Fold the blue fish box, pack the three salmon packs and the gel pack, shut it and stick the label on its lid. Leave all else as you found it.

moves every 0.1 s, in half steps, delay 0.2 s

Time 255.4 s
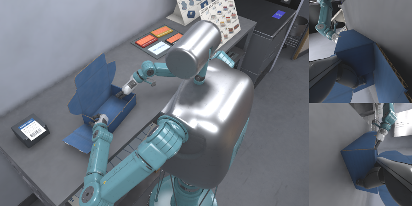C547 R457754504446578532447498415008t513545624i521567624m504568624e562728526 L426751450425552541454504411000t513461625i521450625m505449624e456716339

R499502498t506529487i500489497m500492498
R499496498
hold
Rt505528486
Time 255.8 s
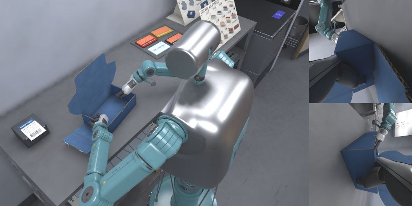C547 R457754504446578532447498415006t513546623i521566624m505567624e562728526 L426751450425552541454504411000t513461625i521450625m505449624e455716339

hold
Rt504528486
Rt504525487i499492497m500494497
R499508498t503522490i499494498m500495498
R499516498t503519492i499496499m500496498
R499520498t502517493i500498500m500497499
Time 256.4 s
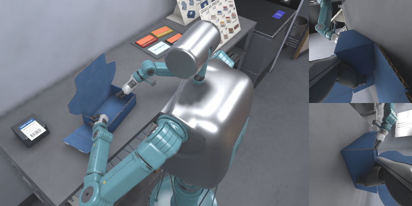C547 R457754504446577533447499415004t514547624i521565624m504567625e562728526 L426751450425552541454504411000t513461625i521450626m505449624e456716339

R499526498t503516494i500499500
R499530498t503515494m500498499
R499532498t504515494
R500536500t504514495i500500499e510514489
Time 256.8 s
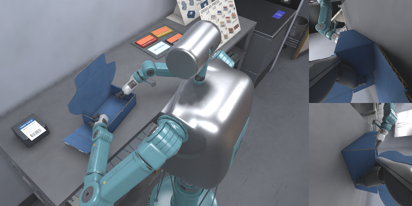C547 R457754504445577533447498415005t512546624i521566624m504567624e562728526 L426751450425552541454504411000t513461625i521450626m505449624e456715339

R500538500m500499500
Ri500501500
Rt505514495
hold
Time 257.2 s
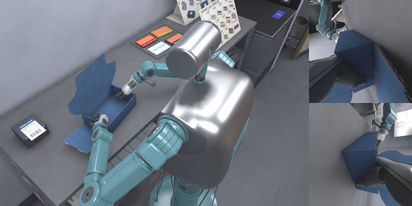C547 R457755504445577532447497415006t512545624i521566624m504567624e562729525 L426751450425552541454504411000t513461625i521450626m505449624e455716339

hold
R500536500
R500540500
R501542502
R501546502
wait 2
R501540502504494502500t506522491i500495499m500497499 Lt504483494i499513494m500502499
R501536502505492504500t507530486i500490497m501494498 L497514499t501500500i500501500m500501500
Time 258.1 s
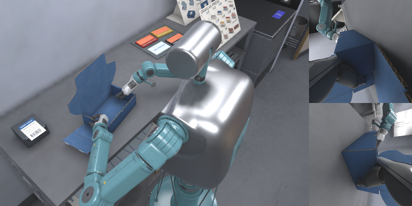C547 R457755503446578531447497415007t511545625i521567624m504566624e562729525 L426751450425552541454504411000t513461625i521450626m505449624e455716339

R499532503505492504500i500490497 L499510498t500501500i499499500m500499500
R499530503505492504500t508532485i499491497m500494497 L499504498502502503500t500501500i498498500m500498500
Rm500494498 L496482498501502497500t500501499i499497500m500497500
L498458497496502489500t500502500m500497500
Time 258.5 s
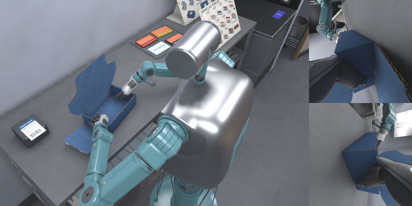C547 R457755503446579530448497415004t511545624i521564623m504565624e562728525 L427751450425552541454504411000t513464625i522449626m505448624e456716339

L497434490492504479500t500507499i500486500m500491500
L497424479490506471500t501512500i500482501m500487501
R501530502505496504500 L493440465490508467500t501515500i500484500m500481501
L488462452490508464500t501514500i500486499m500485501
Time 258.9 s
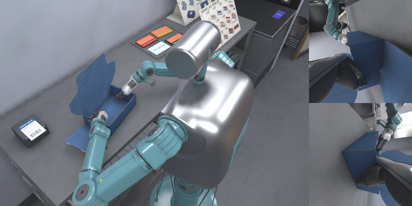C547 R457755503445578530449497414004t511547624i520565623m504566624e562728526 L427745449429557541453505412005t513465625i521446626m505445624e451707337

L481472444490506464500t501508500m499490500
L478476443493506465500
L478480443493508465500i500498500e516484472
L473492435495510459500m500499500
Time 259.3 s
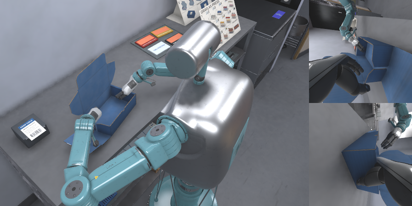C547 R457755503445578529450497414004t511547624i520565623m504566624e562728526 L426733439450577539450512414042t515482625i521425625m505425625e448689330

L465506425497512455500
L454520422502510457500
L451534424504508460500
L462548443505506469500
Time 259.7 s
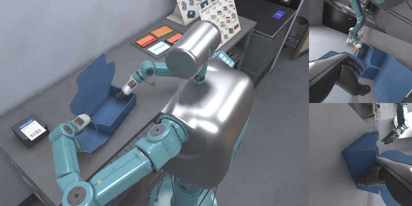C547 R457755503445578529450497414004t511547624i520565623m504566624e562728526 L422731424477589539449523417045t515483625i521423625m504423625e452687325

L476558468507504480500
L487560489506502487500
L495556503506502494500
L507534519
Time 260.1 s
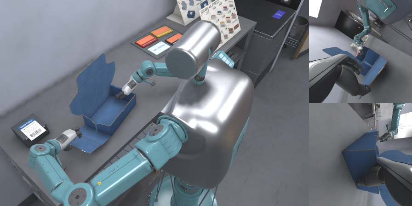C547 R457755503445578529450497414004t511547624i520565623m504566624e562728526 L415740411500590544452539421045t515483625i521423625m504423625e451692327

L516508532
L517488537
L514476531e494486501
L514468531497500499500
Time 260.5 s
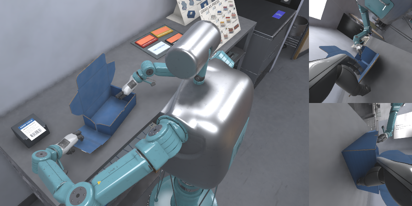C547 R457755503445578529450497414004t511547624i520565623m504566624e562728526 L417747415503588547453542423045t515483625i521423625m504423625e451697330

L515464533496500500500
L518462538495498503500
L520460542493498504500
L520462542492498502500
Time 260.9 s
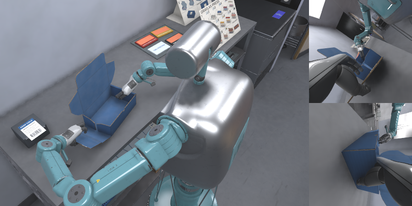C547 R457755503445578529450497414004t511547624i520565623m504566624e562728526 L420740421502589545452540422045t515483625i521423625m504423625e450694330

L519466540492498502500
L512480525
L504494511
hold
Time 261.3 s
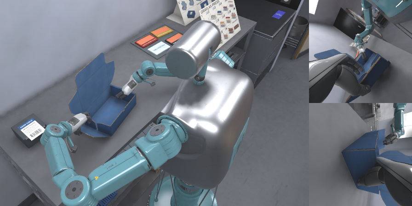C547 R457755503445578529450497413004t511547624i520565623m504566624e562728526 L425732430499592540453535419045t515483625i521423625m504423625e447691333

hold
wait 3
L499502503
hold
hold
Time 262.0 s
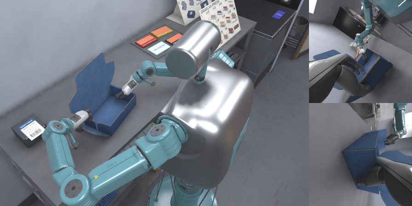C547 R457755503445578529450497413004t511547624i520565623m504566624e562728526 L425731431499592539453534419045t515483625i521423625m504423625e447691333

hold
L516492511497496502500
L532484523493490504500
L534480538489492504500
L526480548489496504500e479482531
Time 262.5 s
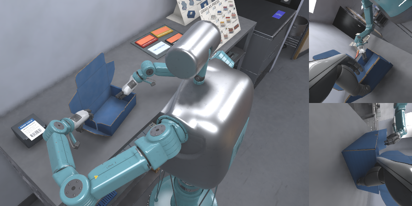C547 R457755503445578529450497413004t511547624i520565623m504566624e562728526 L427730432498592539453533418045t515483625i521423625m504423625e447690333

L521486552489496504500
L519492549487496505500
L517496541489498504500
L512494532493498504500
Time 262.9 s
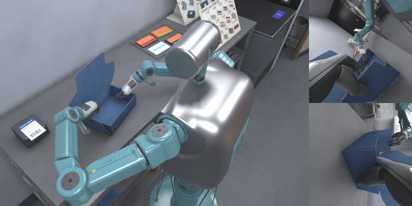C547 R457755503445578529450497413004t511547624i520565623m504566624e562728526 L433726440493595531456525413045t515483625i521423625m504423625e443687338

L505482513t500500499
L498466497497500499500
L488454484500500496500
L483450475499502491500
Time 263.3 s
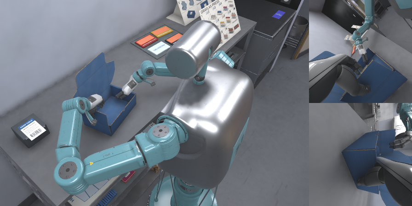C547 R457755503445578529450497413004t511547624i520565623m504566624e562728526 L436724446490596525457518411045t515484625i521423625m504423625e440685344

L477460465499502487500
L475476461499500487500
L483490475
L491498493498500497500t500500501
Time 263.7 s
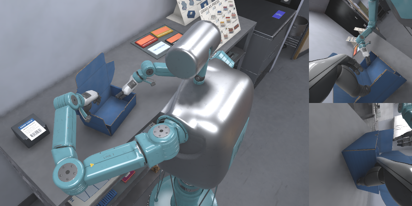C547 R457755503445578529450497413004t511547624i520565623m504566624e562728526 L435715442494597524457519412046t515484624i521423625m504423625e441682341

hold
hold
L498504501500500500500
Rt507528487i500491498 L496504498
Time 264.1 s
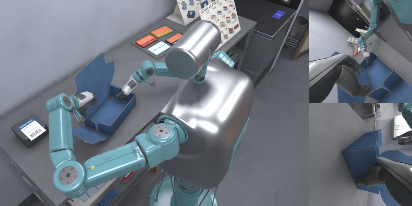C547 R457755503445578529450497413004t511547624i520565623m504566624e562728526 L432712437499597524458521412046t515484624i521423625m504423625e442682340

R502526503505496504500t507524490i500494499m500495498 L480518474501500497500
R501524502505494504500t506521491i500496499 L463534445499500494500
R500522500505494504500t506519493i500496499m500496499 L451542424498500492500e520504463
R499518498505494504500t505517493i500497499m500497499 L447546418498500489500e519500466
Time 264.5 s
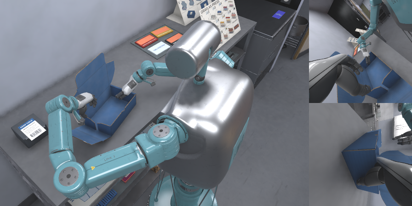C547 R457755503445578529450497413004t511547624i521565624m504566624e562728526 L432713436499597524458521412045t515484625i521423625m504423625e443682338

R498516501505494504500t505516494i500498500 L449548416498500489500
R498514501504494502500t505515494 L449548416499500491500
L450552415510500489500
R500514500t504514495 L454560418523500484500
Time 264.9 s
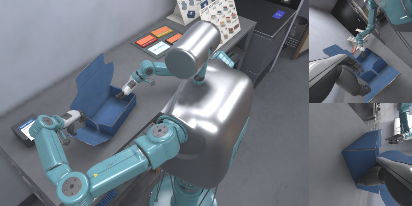C547 R456755503444578528453498412005t512547624i521566624m504567625e561727526 L420723418506597523460524411045t515484625i521423625m504423625e447683331

R501514502502498503500m500497499 L468570438530500485500
R501514502 L484578468531500486500
Rt504513495i500498499 L501562506526500489500
L515534538517500493500e501542518
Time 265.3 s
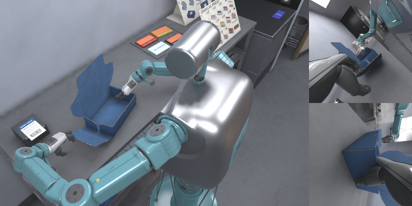C547 R456755502443578527454498411005t512547624i521567624m504567625e561727526 L412736401516591537463541416045t515484625i521423625m504423625e450689328

Rt503513495 L524500553508500498500e506526506
L527476558
L528462560501500502500
L527460561
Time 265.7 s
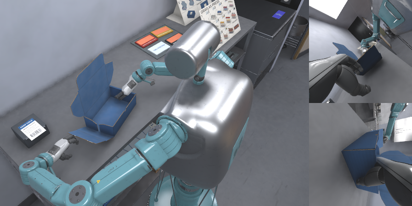C547 R456755502443578527455498411005t512547624i521567624m504568625e561727527 L414743407522584550466554423045t515484625i521423625m504423625e450698331

L528464563502500503500
L530474566
L532482567503500505500
L532488567504500507500e491502517
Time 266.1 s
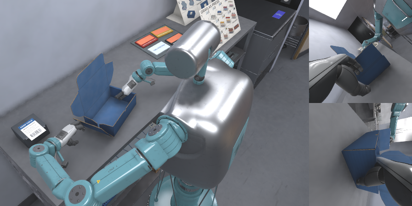C547 R456755502443578527455498411005t512547624i521567624m504568625e561727526 L421735420520584550465554423045t515484625i521423625m504423625e450697332

L531496565506498515500e492502514
L529502562507498524500
L526510557508500530500
L524516553509500534500m500499501
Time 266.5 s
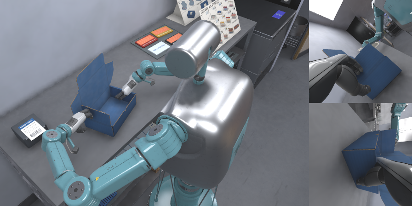C547 R456755502443578527455497411005t512547624i521567624m504568625e561727526 L427732435514584553462554425045t515484625i521423625m504423625e448697335

L516526544508498537500i500495501
L505536532507494540500i500494501
L498544520502492543500i500495501m500501500
Rt502513495 L498548513497490541500
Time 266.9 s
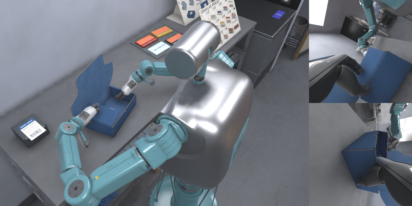C547 R456755502443578527454498411006t512547624i521567624m504568625e561727526 L431735446493581558450547427044t515484625i521426625m504423626e448700337

L499540510491488533500e490478503
L501534509488486523500t500498500
L502528508487486517500i500501500
L506528506486486515500t501497499i500502499
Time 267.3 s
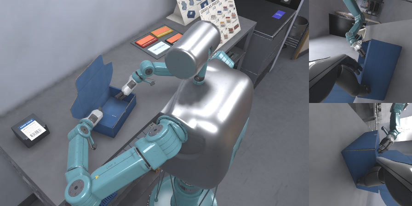C547 R456755502444578528454498411006t512547624i521567624m504568625e561727526 L430743449466576555444531423048t515485625i521420626m504423626e447699337

L505534501481482516500t502496499
L502536499480478517500t502496499m500502499
L496524498485484511500t501493500i500503500m500503499
Lt500491499i500506500m500504499
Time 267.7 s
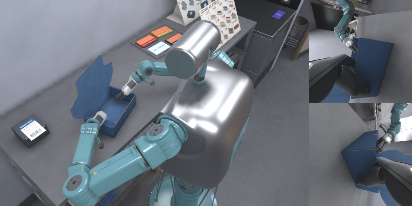C547 R456755502444578528454498411006t512547624i521567624m504568625e561727526 L431749449451576543450515415048t514485624i521421625m504423626e447700339

Lt500493500
Lt500496500m500502500
Lt500499500i500503500
Lt500497500i500504500
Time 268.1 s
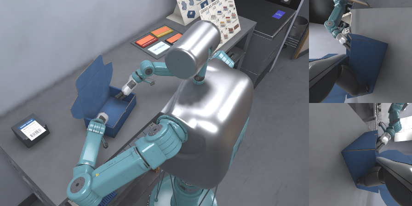C547 R456755502444578528454498411006t512547624i521567624m504568625e561727526 L431752448445576534455508411041t514481624i521423625m504427625e448704341

L497502499498498501500t501488498i500509499m500503499
L498502497498496501500t502478495i500516497m500507498
L500502496498496501500t503473492i500519495m500508497
L502502496498496501500
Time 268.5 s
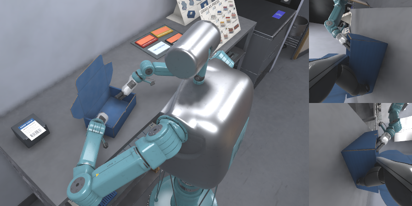C547 R456755502444578528454498411006t512547624i521567624m504568625e561727526 L431752448445576534456507411038t514479624i521425625m504428625e448704341

L504500500t503476492i499513496m500508499
L504500500497496499500i499513497
L503500498t503477492i499514496
L502500496498496501500t503476492i500516496m501507499
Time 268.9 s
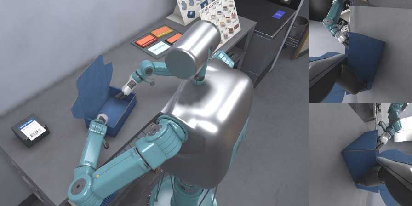C547 R456755502443578527454498411006t512547624i521567624m504568625e561727526 L430752446443576531459506409020t514471623i521434623m504436622e449705340

Rt503512496 L501502495498496501500t503475491i500516495m501507498
L501502495498496501500t503475491i500517495m500508498
L501502495498496501500
L499502494496496500500
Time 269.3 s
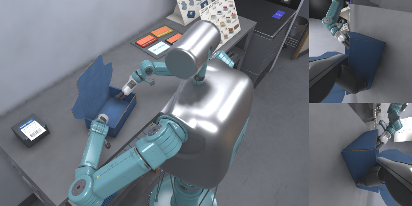C547 R456755502443578527455498411005t512547624i521567624m504568625e561727526 L431752445442576528461505408018t514470623i521435624m505438624e449706339

Rt503512496i500496500m500494499 L498502492496496500500m501509497
L498502492497494502500
hold
hold
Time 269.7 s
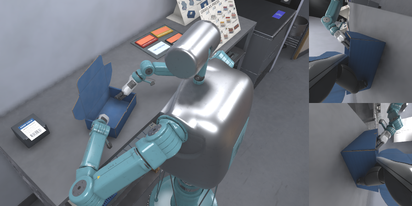C547 R456755502443578527455497411005t512548624i521567624m504569625e561727526 L432752445441577526463504407018t515469623i522435625m504438624e450706339

Lm500510496
hold
hold
hold
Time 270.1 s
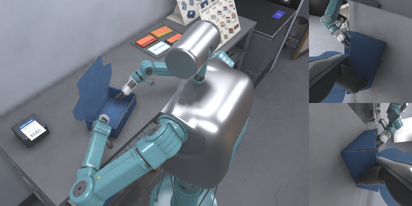C547 R456755502443578526455497411005t512548624i521567625m504569625e561727526 L432752444441576525465503407018t515469623i522435625m504438624e450707339

hold
hold
Lm500511495
hold
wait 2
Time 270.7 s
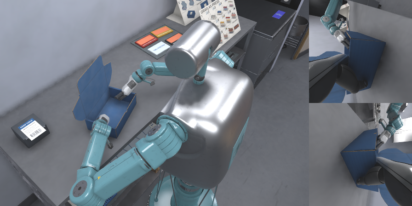C547 R456755502443578526455497411005t512548624i521567625m504569625e561727526 L432752444441576525464503407018t515469623i522435625m504438624e450707339

L496510500t501479493i499514496
L497518502t500483495i499512497m501509496
L497524502t500485496i499509498m501508497
L496530500t501486496i499508498m501506497
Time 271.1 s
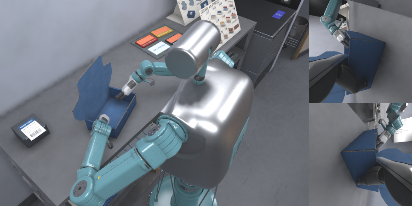C547 R456755502443578526455497411005t512548624i521567625m504569625e561727526 L432752444440576525465503407018t515469623i522435625m504438623e450707339

L495536499t503485496m500502501
L494540497t504485496i500507498
Lt504486496i500507498
Li500507498m500503499
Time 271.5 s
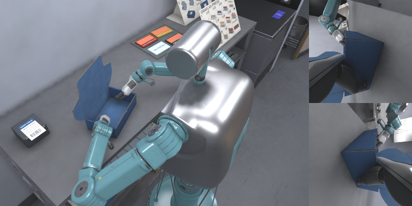C547 R456755502443578527455497411005t512548624i521567625m504569625e561727526 L432754445440575526465504406019t512472624i520436624m504439623e451708340

Lt504487497
hold
Lt505484496i500509498m501505499
L496514498t506475492i500515496m501508498
L495504496t506472490i500517495m501509497
L496498498i500518494
L497494499t505473490
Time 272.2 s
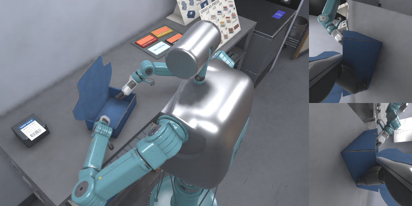C547 R456755502443578527455497411005t512548624i521567625m504569625e561727526 L432755445440576525465503406021t512471624i520434625m504437625e451709340

L498494501
Lt503481494i500509497m500505498
Lt503484495i500507498m500503499
hold
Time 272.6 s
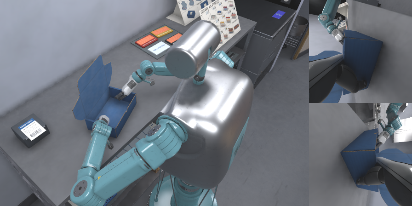C547 R456755502443578526455497411005t512548624i521567625m504569625e561727526 L431754444440577524465502406014t513468623i520439624m505440624e450708340

hold
Lt503481494i500510497m500506498
L503498501
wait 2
Lt503477492i499511496m500506498
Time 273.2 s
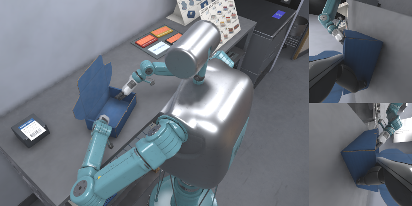C547 R456755502443578526455497411005t512548624i521567625m504569625e561727526 L432754444440577523466502406014t513468624i521439624m505440624e450708340

Lt503475490i499513495m500507497
Lt504472489i499515495m500508497
hold
L501498502i499513495
hold
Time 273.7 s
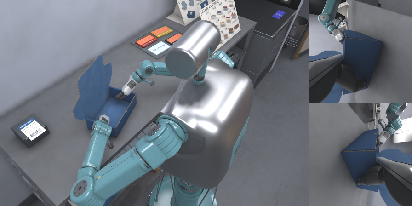C547 R456755502443578526455497411005t512548624i521567625m504569625e561727526 L432754444440577523466502406012t513468624i521440624m504441624e450708340

Rt503511496i499496498
hold
hold
hold
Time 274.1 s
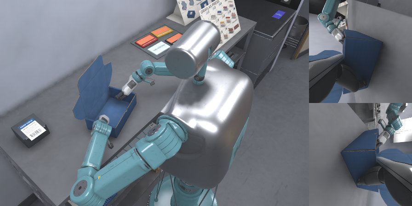C547 R456755502443578526455497411005t512548624i521567624m504569625e561727526 L431754444440577523466501406009t513467624i521442624m504443624e450708340

L504500502
L504504502t503478491i499508497m500505498
L504510502t502481493i500506498m500503499
L502514503t502484494i500504498
L501518502t501486495i500504499m500502499
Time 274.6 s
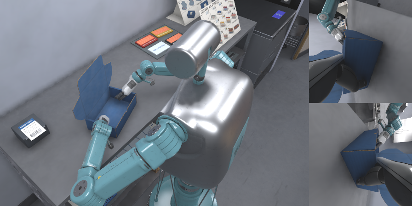C547 R456755502443578526455497411005t512547624i521567624m504568625e561727526 L432754444440577523466501406009t513467624i521442624m504443624e450708340

L501522502t501486495i500503499
L502524499t502487496i500502500m500501500
Lt504487497i500503499
Rm500493498 L500522500t505488497
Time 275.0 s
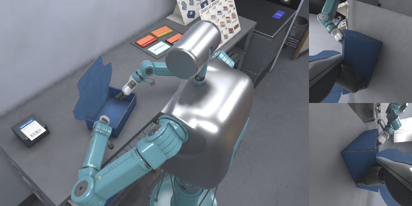C547 R456755502443578527455497411005t512547624i521567624m504568625e561727526 L432755444441577523466502406010t512468623i521442624m504443624e450708340

hold
L500520500t505485495i500504498m500502499
L500512500t506476491i499510496m500505498
L500502500t506473489i499512495m500506497
L500496500t506472489i499513495m501508497
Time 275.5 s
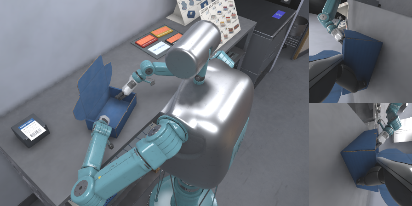C547 R456755502443578526455497411005t512547624i521567624m504568625e561727526 L432755444441578523466502406010t511468624i521443624m504443624e450708340

L501490502t506472489i500514495
hold
Li499511495
hold
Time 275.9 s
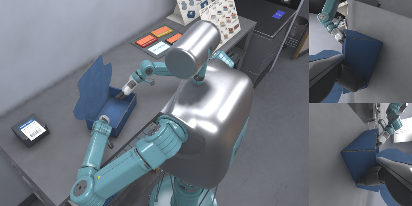C547 R456755502443578526455497411005t512547624i521567624m504568625e561727526 L432754444441577522466501406005t513466623i521446623m505445624e450708340

Li499509496
Lt504476490i500507497m499504498
Rt502511496i500497500 L502506503t503479492i500505498m499502499
L502514503t502482494i499503499m500501499
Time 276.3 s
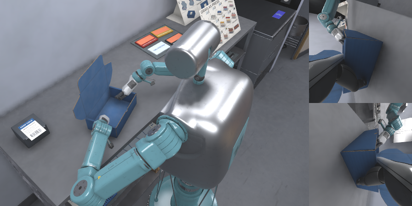C547 R456755502443578526455497411005t512547624i521567624m504568625e561727526 L432754444440577522466501406004t513466623i520447623m505446623e450708340

L504516502t502484494i500502499
L503520501t502486495i500501499m500501499
L501524502
L503526501t504487496m499500500
